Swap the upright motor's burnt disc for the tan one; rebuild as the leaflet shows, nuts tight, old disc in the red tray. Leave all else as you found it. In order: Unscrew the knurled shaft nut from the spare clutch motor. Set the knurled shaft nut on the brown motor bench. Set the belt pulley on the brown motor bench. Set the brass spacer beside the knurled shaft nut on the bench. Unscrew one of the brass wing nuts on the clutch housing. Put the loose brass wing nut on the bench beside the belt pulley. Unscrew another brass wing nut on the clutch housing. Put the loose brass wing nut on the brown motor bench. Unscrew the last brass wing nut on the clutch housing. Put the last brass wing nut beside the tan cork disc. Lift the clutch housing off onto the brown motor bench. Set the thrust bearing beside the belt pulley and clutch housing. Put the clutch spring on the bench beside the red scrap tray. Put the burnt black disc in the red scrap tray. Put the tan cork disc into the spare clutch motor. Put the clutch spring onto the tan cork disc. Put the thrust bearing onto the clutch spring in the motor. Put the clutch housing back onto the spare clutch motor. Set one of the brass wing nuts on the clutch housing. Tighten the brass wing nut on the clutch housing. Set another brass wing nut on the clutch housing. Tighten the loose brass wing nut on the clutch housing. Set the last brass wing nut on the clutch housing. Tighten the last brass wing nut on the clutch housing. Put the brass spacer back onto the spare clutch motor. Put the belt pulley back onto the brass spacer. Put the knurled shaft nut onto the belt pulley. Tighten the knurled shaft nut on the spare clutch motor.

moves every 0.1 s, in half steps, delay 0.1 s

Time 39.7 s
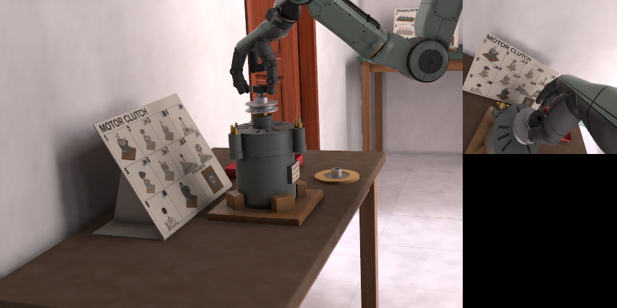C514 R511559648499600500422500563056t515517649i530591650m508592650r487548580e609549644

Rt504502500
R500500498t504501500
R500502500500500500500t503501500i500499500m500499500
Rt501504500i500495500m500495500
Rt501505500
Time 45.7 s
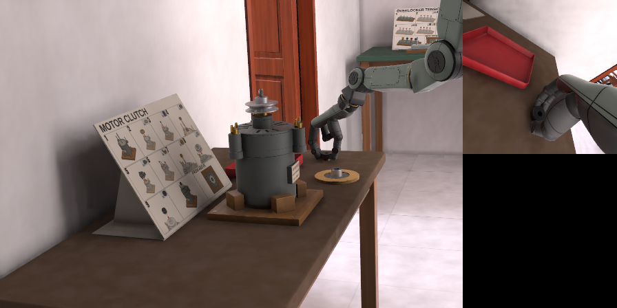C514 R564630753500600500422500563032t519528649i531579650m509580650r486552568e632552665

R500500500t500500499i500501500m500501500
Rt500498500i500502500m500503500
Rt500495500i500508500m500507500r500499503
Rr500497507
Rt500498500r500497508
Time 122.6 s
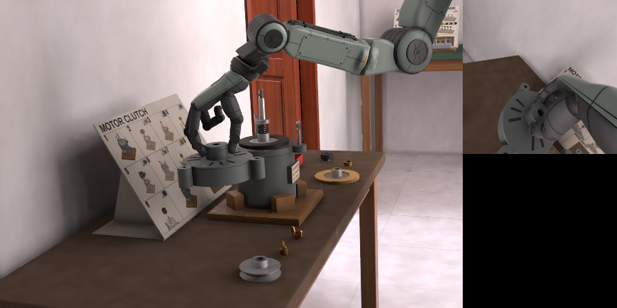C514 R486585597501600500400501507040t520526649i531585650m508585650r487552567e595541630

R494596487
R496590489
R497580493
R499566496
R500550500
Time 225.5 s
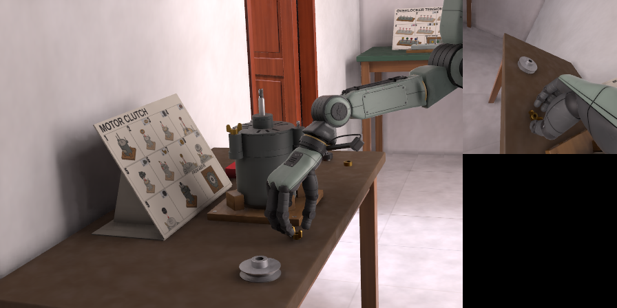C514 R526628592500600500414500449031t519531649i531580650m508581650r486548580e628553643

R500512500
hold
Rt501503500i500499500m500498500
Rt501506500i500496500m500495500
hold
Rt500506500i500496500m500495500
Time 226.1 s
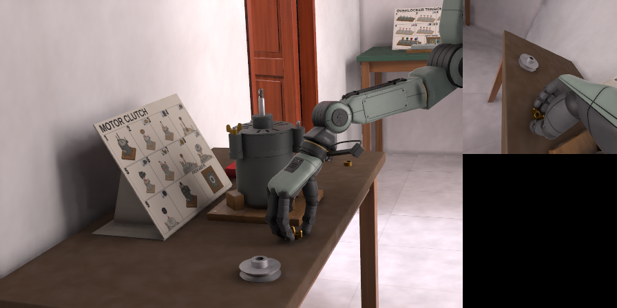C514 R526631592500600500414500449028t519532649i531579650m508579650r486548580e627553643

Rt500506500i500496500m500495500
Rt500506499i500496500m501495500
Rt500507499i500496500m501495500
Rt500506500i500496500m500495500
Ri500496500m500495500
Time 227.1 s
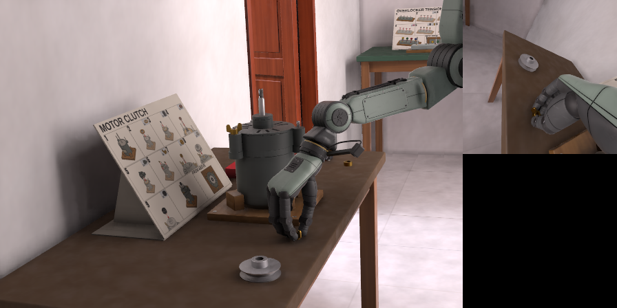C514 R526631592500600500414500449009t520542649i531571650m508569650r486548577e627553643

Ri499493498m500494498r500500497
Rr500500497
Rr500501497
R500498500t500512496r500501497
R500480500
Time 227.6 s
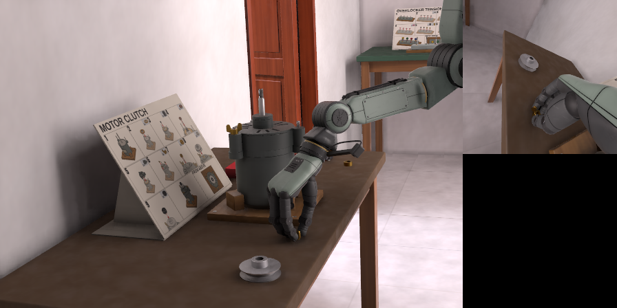C514 R526631592500600500414500449008t520543648i531571650m508568650r486549572e627553643

R502458502500498500500r500501497
R502434516500494500500
R505420535500490500500
R507416550500486500500r500501498
R507416558500484500500
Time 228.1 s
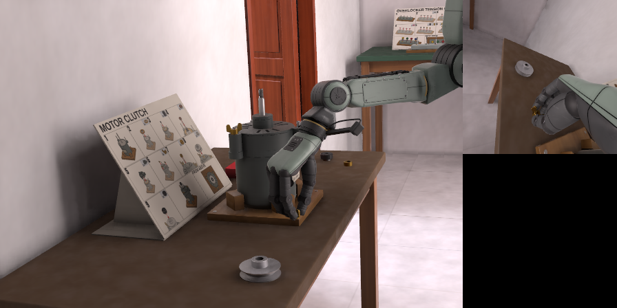C514 R527617596500600500416500446008t520543648i531571650m508568650r486550569e631554645

R507414562500484498500
R509416560500482498500
R507416560502482498500
R507416562502482498500
R508418566500482498500
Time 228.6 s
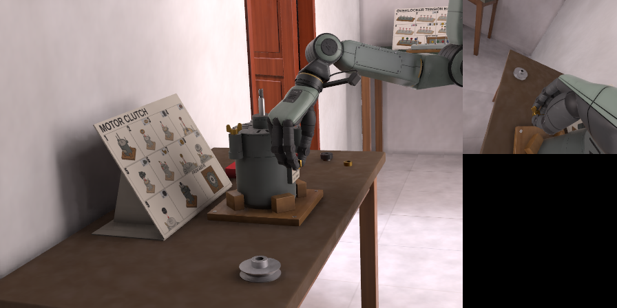C514 R529594612499600500426499433008t520543648i531571650m508568650r486551567e633554648

R510422568500482498500
R509426572503482496500
R509436574503484496500
R508454566500486498500
R506476552500488498500
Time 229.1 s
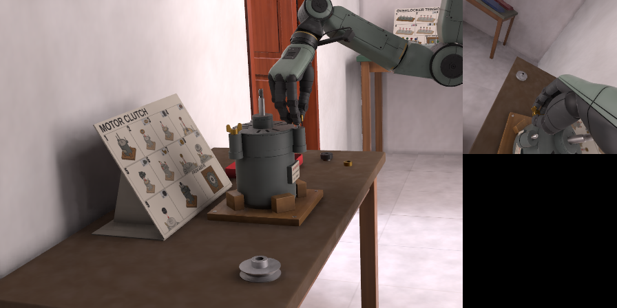C514 R532573631499600500438499422008t520543648i531571650m508568650r486551567e625553650

R503502533
R500522516
R499518506
R500506502
hold
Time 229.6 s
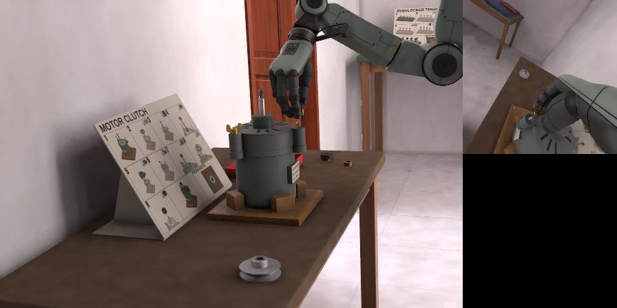C514 R533573639500600499442499418008t520543648i531571650m508568650r486551567e623553652

hold
hold
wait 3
R502500500500498500500t500511497r500501500
R502500502
R501502506
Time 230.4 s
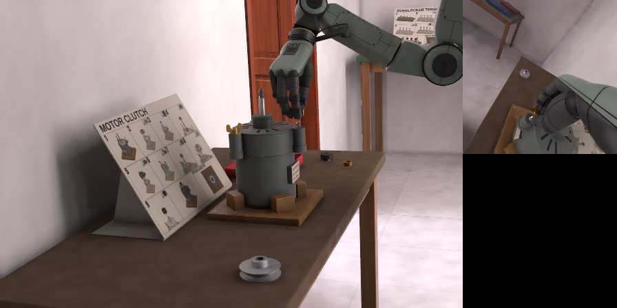C514 R533573639500600500443500418008t520543648i531571650m508568650r486551567e623553652

R501506504
R502510502
R500512500
R500512500
R500512500
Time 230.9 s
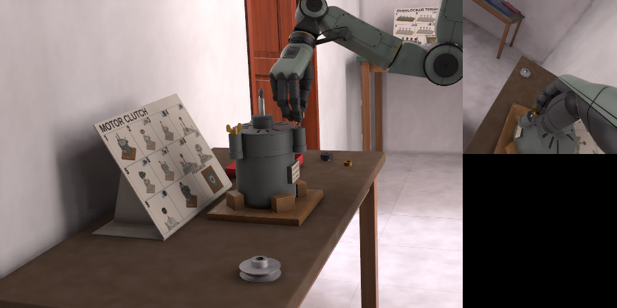C514 R534575640500600500443500418008t520542649i531570650m508568650r486552567e624553652

R500512500
R500510500
R500506500
hold
R500500502
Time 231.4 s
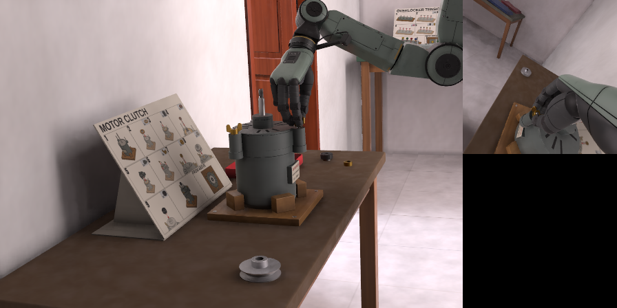C514 R534578640500600500443500418008t520543649i531571650m508568650r486552567e625553652

hold
Rt499511497m500496498
Rt500505499i499497499m500498499
Rt500499500i500501500m499500500
Rm500501500
Rt500499500
Ri500501500m500501500
Rt500498500m500501500
Rt500495500i500505500m500506500r500499501
Rt500493500i499508500m500509500r500498506
hold
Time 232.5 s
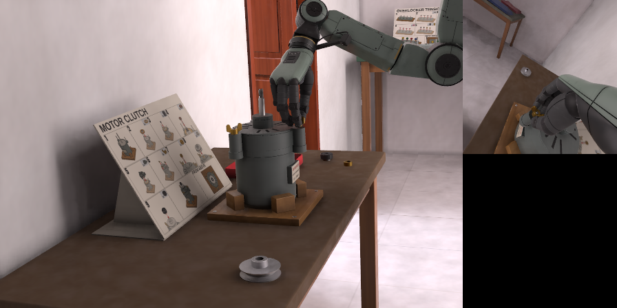C514 R534578640500600500443500418018t520538649i531576650m508573650r486551568e625553652

Ri500502500r500499507
Ri500498500r500499506
Rr500499505
R503502490t500497500i500502500m500503500r500499503
R510502475t500496500r500500502
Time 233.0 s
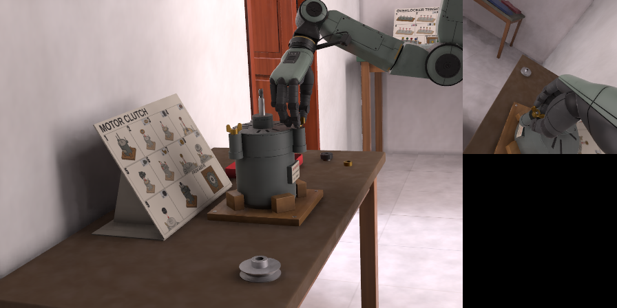C514 R534578640500600500443500418026t520534649i531579650m508579650r487549578e625553652

R509500467m500503500r500500501
R505500466
R497500467
R487500466
R470500473
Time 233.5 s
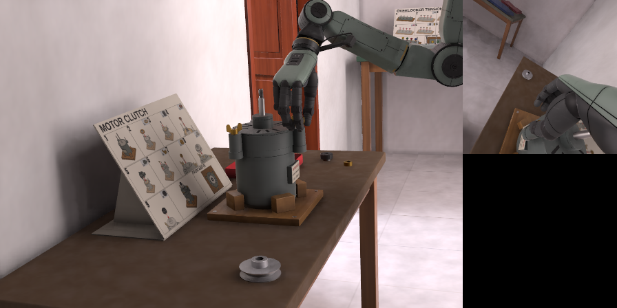C514 R534578631500600500443500418036t519528649i531582650m508582650r487548580e627553650

R452500485t500504500
R450500507t500505499
R461500533t498505499
R484500550t497503499
R512500554t496500500
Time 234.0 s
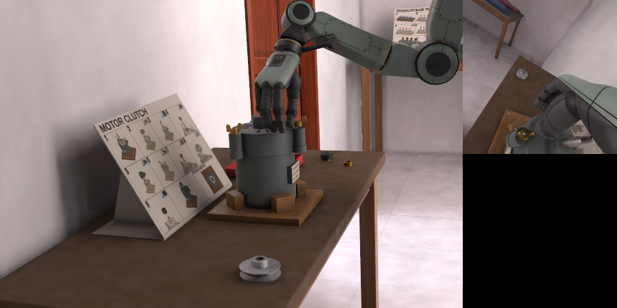C514 R524578633500600500443500418029t521534648i531582650m508582650r487548580e617551652

R536500540t497497500
R552500516
R551500485t500495501
R536500461t501496501
R512502449t503496501
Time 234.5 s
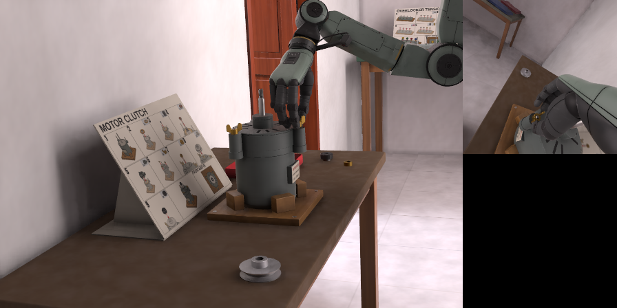C514 R534578636500600500443499418033t515530648i531582650m508582650r487548580e625553652

R483502451t504499500
R460500468t505502500
R447498492t503505500
R451498517t501507499
R467500542t497507499
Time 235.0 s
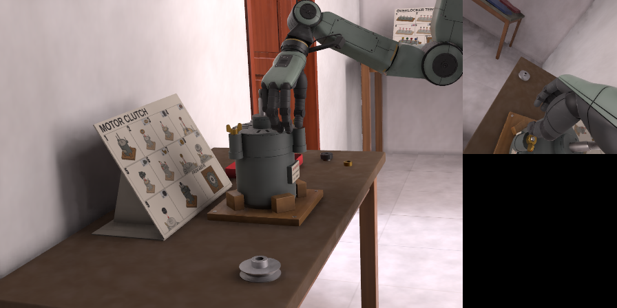C514 R527578628501600500443500418036t524527649i531582650m508582650r487548580e621552650

R494500554
R521500552t495500500
R542502531t496497500
R554500504t498496500
R548500477t500495501
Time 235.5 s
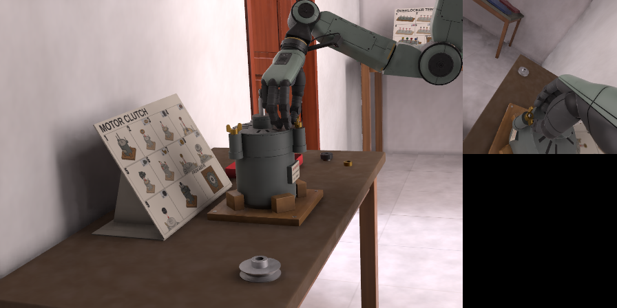C514 R530578639500600500443499418029t517534648i531582650m508582650r487548580e621552652

R529500456t502495501
R502502450t504497501
R473500453
R453500475t504503500
R445500502t502506499
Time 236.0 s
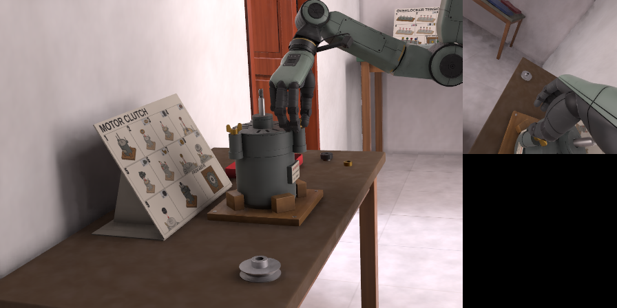C514 R531578628500600500443500418039t520524649i531582650m508582650r487548580e625553650

R457500528t499507499
R476498549t497506499
R504500553t496502500
R532500543t496498500
R545500521t497496500
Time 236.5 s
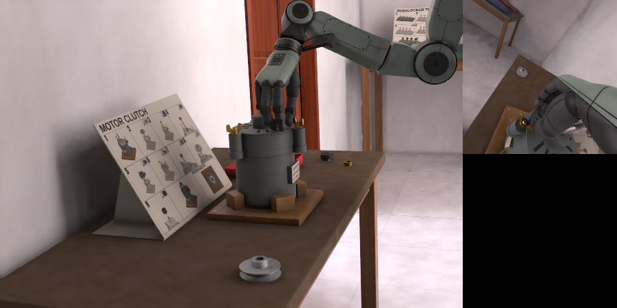C514 R527578638500600500443500418028t519535648i531582650m508582650r487548580e619552652

R545500497t499494501
R533500481
R518502474t502496501
R507502481t504498500
hold
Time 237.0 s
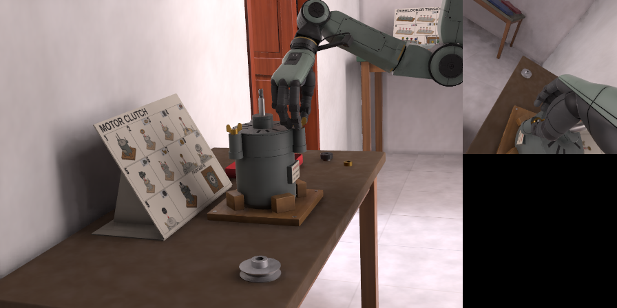C514 R534578635500600500443500418036t516527649i531582650m508582650r487548580e626553651

R501500496t505502500
Rt505503500
Rt505504500
Rt504505500
R499500494
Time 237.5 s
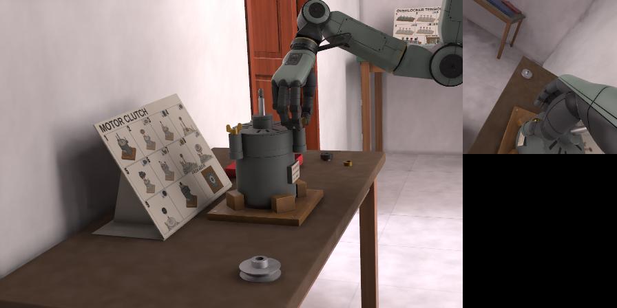C514 R534578634500600500443500418036t520527649i531582650m508582650r487548580e626553651

R500500490t503505499
R498500488t502505499
R496500489
R494498489
R492498489
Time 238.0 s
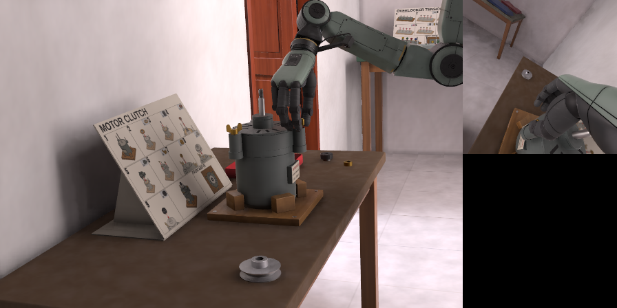C514 R534578632500600500443500418034t521529649i531582650m508582650r487548580e626553650

R489500490t500505499
R489500492
R489500492
R487500494t498506499
R484500496t497507499
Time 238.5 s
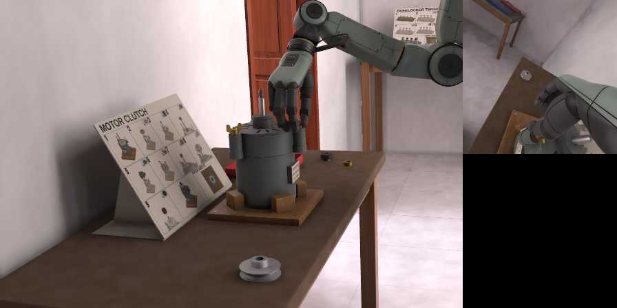C514 R532579630500600500443500418035t523528649i531582650m508582650r487548580e624553650

R484498498
R482500497t495509499
R480500499t493510498
R498502500500500500500t492511498
Rt490513497
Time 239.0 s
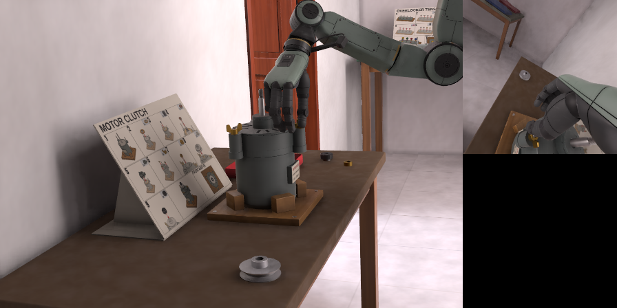C514 R530578629501600500442500418037t525526650i531582650m508582650r487548580e622552650

R498500500t491512497
Rt492511497
Rt492511497
hold
Rt492511497
R494496499
R498490498
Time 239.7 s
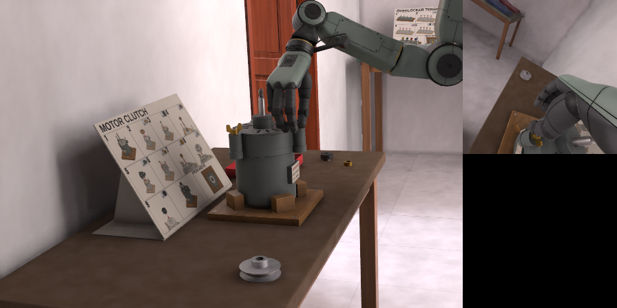C514 R531579629501600500442501419034t521529649i531582650m508582650r487548580e623553650

R498476498t492510497
R496460499
R495444507502502502500
R495438518502506502500t495504499
R499458534500514500500t503495502
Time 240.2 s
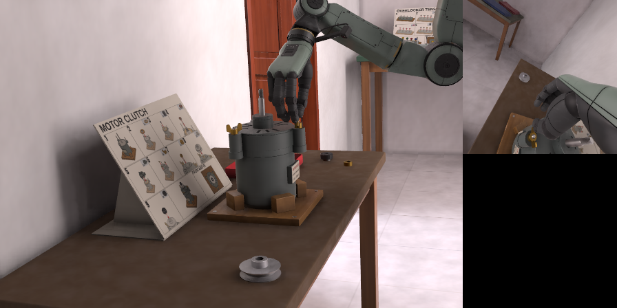C514 R532569630500600500441500419024t513539646i531582650m508582650r487548580e620552651

R500484553500522500500t506493503m500499500
R502502567500528500500t506493502
R503508577500534500500t503497501i500499500
R502512579500536500500t501498500
R501514577500536500500
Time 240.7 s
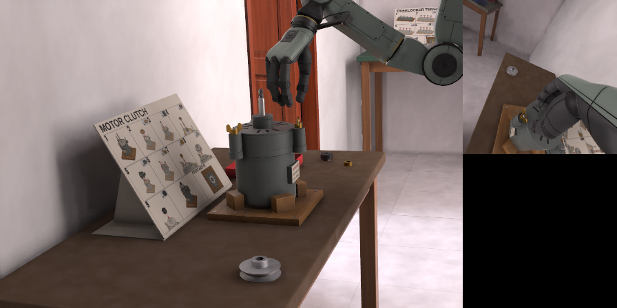C514 R532566645500600499425499434031t519532649i531582650m508582650r487548580e624553653

R501518575502536500500
R502524569502536500500
R503532563502536500500t500501500
R501540559502536500500
R500550553502536500500
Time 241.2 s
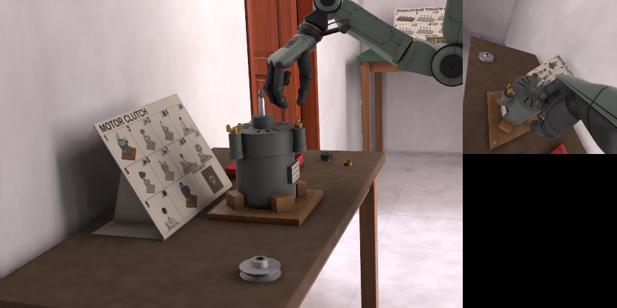C514 R532572665499600499407499464031t519531649i531581650m508582650r487548580e631554653

R501558547502536500500
R500564540502536500500
R501570536502536500500
R501574535502536500500
R501574535502536502500
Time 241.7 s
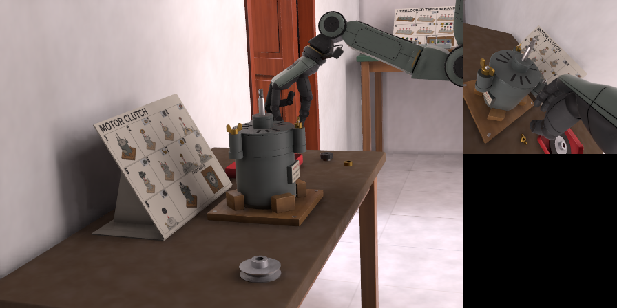C514 R532590678500600499400500501030t519532649i531581650m508581650r487548580e640554649

R501574535502536502500
R501574535502536500500
R499574530502534500500
R500572524502528502500
R500562516502518502500
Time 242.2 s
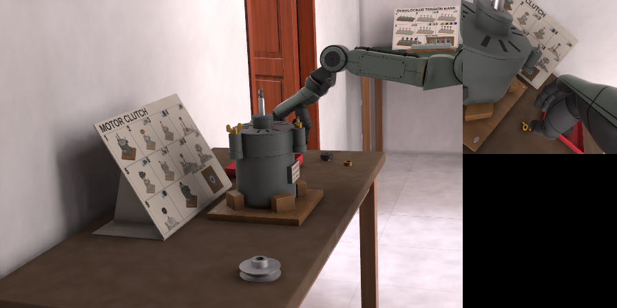C514 R532611688499600499406500534030t519532649i531581650m508581650r487548580e642554648

R499548506502508500500
R500528500
R502512500
hold
hold
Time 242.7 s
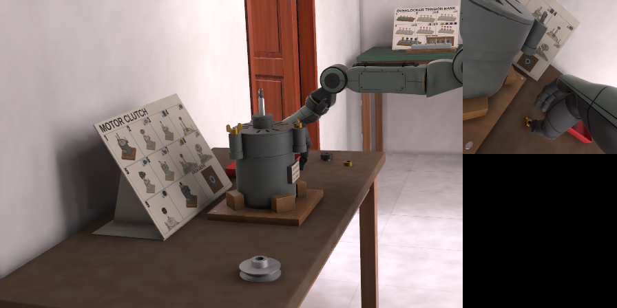C514 R532619689499600500408499539030t519532649i531581650m508581650r487548580e642554649

hold
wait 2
R498500498
hold
hold
R504514501500502500500
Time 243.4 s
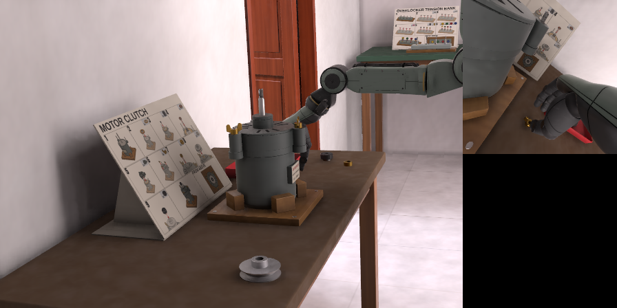C514 R532619689499600500408499539030t519532649i531581650m508581650r487548580e642554649

R508528501500504498500
R508538499500504498500
R504540501
R502536500500502500500
R500528500
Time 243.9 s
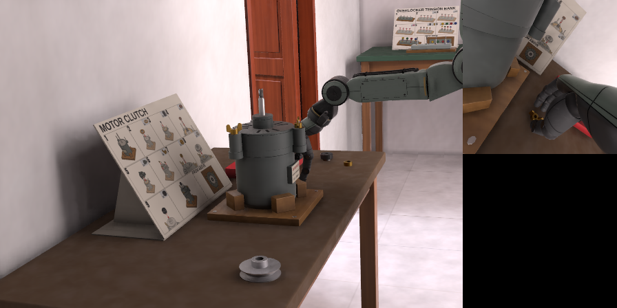C514 R534629689500600500409500542030t519532649i531581650m508581650r487548580e641554649

hold
R500504500
hold
Rt500504500i500496500m500496500
Rt500505500i500494500m500494500
Ri500494500m500494500
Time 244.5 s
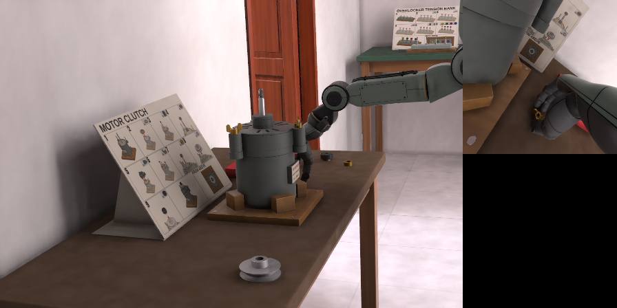C514 R534631689500600500409500542029t519532649i531580650m508580650r487548580e641554649

Rt500506500i500494500m500494500
Rt500506500i500494500m500494500
Rt500507500i500494500m500494500
Rt500508499i500494499m500494499
R500504500t501509499i500493500m500494500
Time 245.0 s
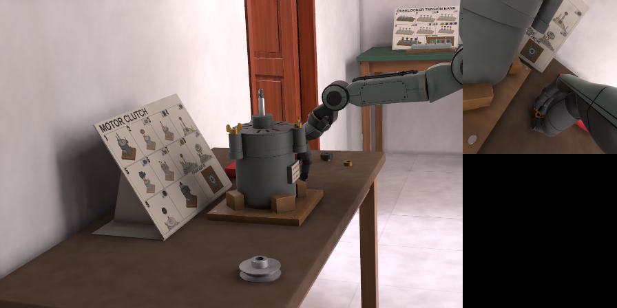C514 R534630689500600500409500542015t519536650i531570650m508570650r487548580e641554649

Rt501504499i500494500m500499500
Rt501507498i499499499m500498499
Rt501512497i498498498m500496498r500500498
Rt502517495i498496497m500494496r500500496
hold
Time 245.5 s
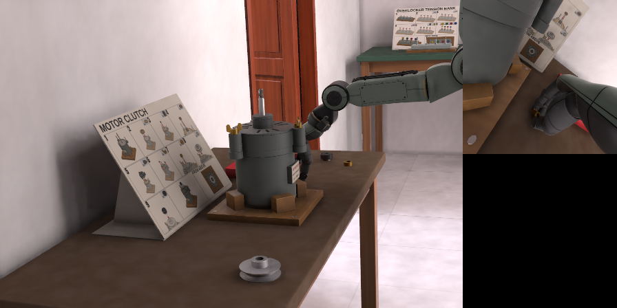C514 R534631689500600500409500542009t519539649i531567650m508568650r487548578e641554649

Rt502516496i499493498m499493497r500500496
Rt501515496r500500497
Rm499492497r500500497
Rr500501497
R500492500
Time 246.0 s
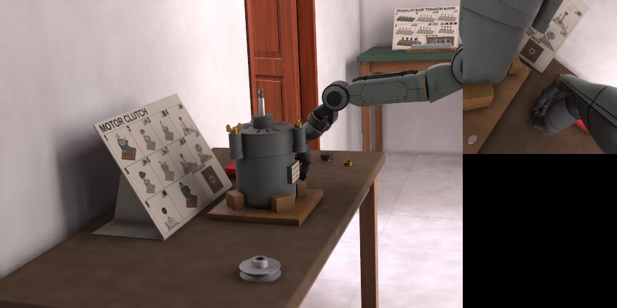C514 R534631689500600500409500542008t519540649i531566650m508568650r487549573e641554649

R500474500r500501497
R494452497
R489430492500496500500r500501497
R484418485500494500500
R477412480500492500500
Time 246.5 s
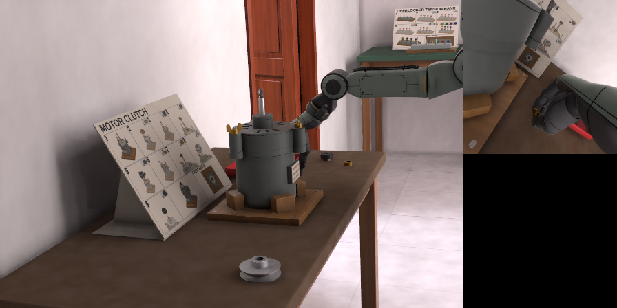C514 R533621688500600500409500541008t519540649i531566650m508568650r486550569e642554648

R471410477500490500500
R471410477500490500500
R471410477500492498500
R471410477498492498500
R471410477498490500500
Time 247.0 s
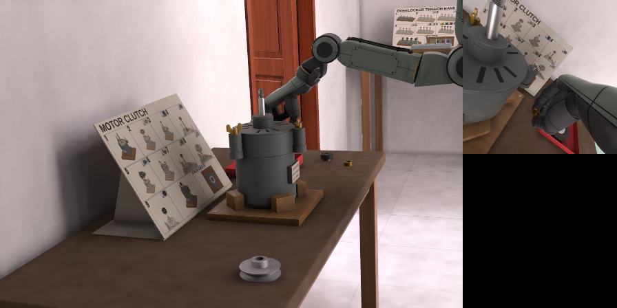C514 R526596682500600501406499534008t519540649i531566650m508568650r486551568e637554650

R469410475500490500500
R466414473500490498500
R458424467498490498500
R455446465498492500500
R457474465500494500500
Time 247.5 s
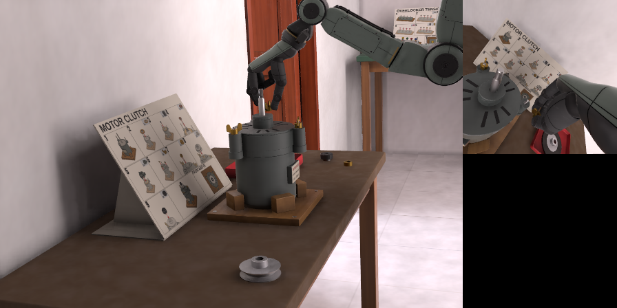C514 R517573675500600501403500525008t519540649i531566650m508568650r486551568e622552653

R468500473500496500500
R482520485
R495522495
R500512500
hold
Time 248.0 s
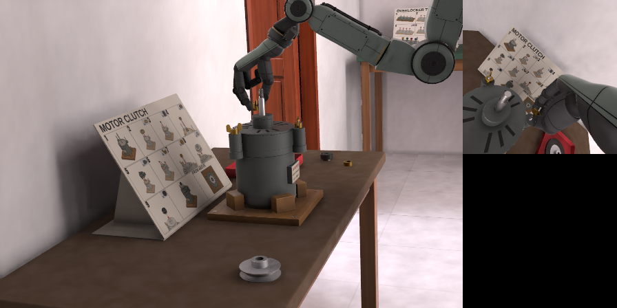C514 R509573669500600501402500522008t519540649i531566650m508568650r486551568e617551653

hold
hold
hold
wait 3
R502502498
R502504498
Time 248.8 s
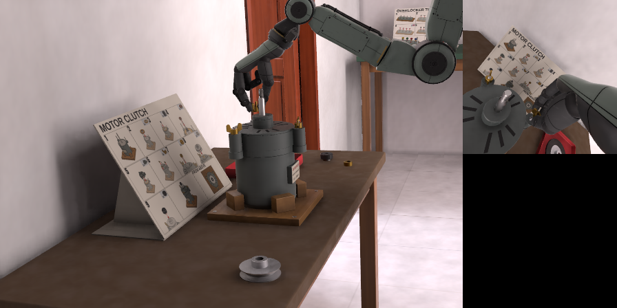C514 R509573669500600500402500522008t519540649i531566650m508568650r486551568e617551653

R500508500
R500510500
R500512500
R500510500
R500510500
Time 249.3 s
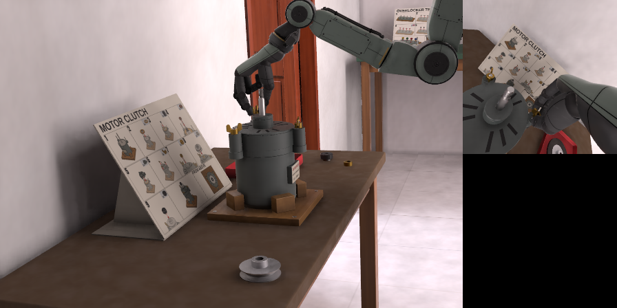C514 R509576669500600500402500522008t519540649i531566650m508568650r486551568e618552653

R500510500
R500510500
R500506500
hold
hold
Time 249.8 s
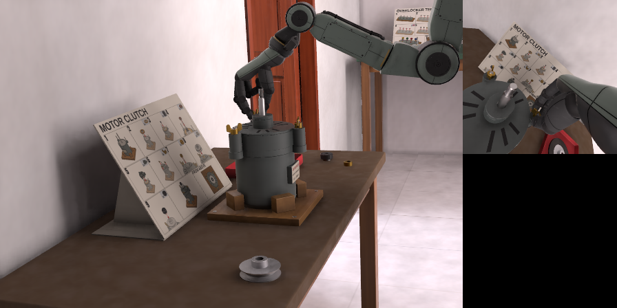C514 R509578669500600500402500522010t519538649i531567650m508568650r486551568e619552653

Rt501510497i499495498m500495498r500501500
R500500500t500503499i500498499m500498499r500501500
Rt500499500i500501500m500501500r500499500
Rr500499500
Ri500501500m500501500
Rt500499500i500501500m500501500
Rt500497500i500504500m500503500
Rt500494499i499510499m500508499r500499504
Rt501494500i499510500m500509500r500499506
Rt501497500m500506500r500500508
Rt500501500r500499507
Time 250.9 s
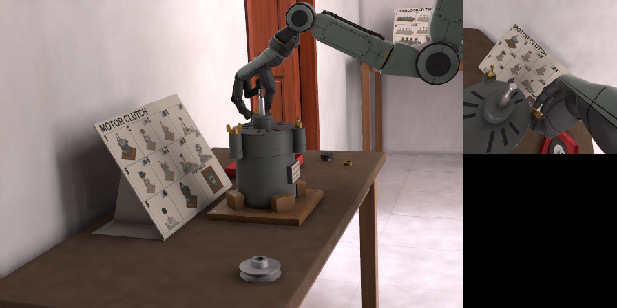C514 R509578669500600500402500522025t519533649i531576650m508577650r487549571e619552653

Rr500499505
R498500498t500500499i500501500m500501500r500499503
R491502491t500497500i500503500m500503500
R482502483m500503500r500500501
R474500482
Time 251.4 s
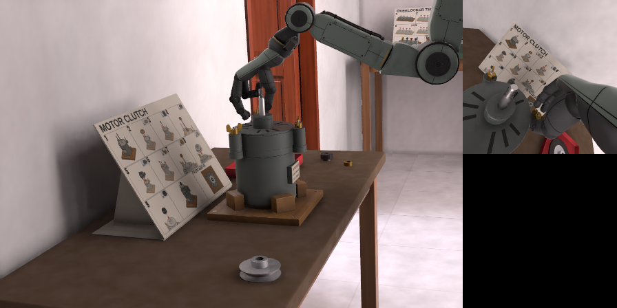C514 R508578667500600500402500522030t519532649i530581650m508581650r487548579e618551652

R470500487
R466500495
R462500508
R464498527
R475498543t501504499
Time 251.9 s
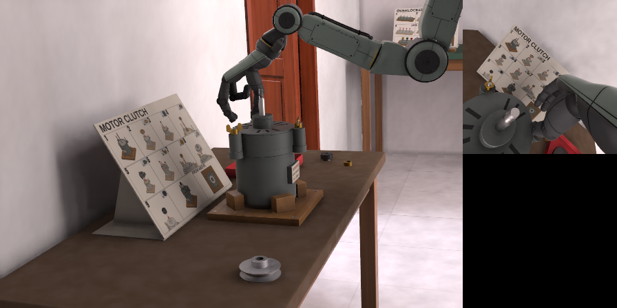C514 R500578666500600500402500522036t519527649i530582650m508582650r487548580e611550653

R503500549
R528500545t498504499
R549500524500498500500
R555502498t496499500
R543504470t497497500
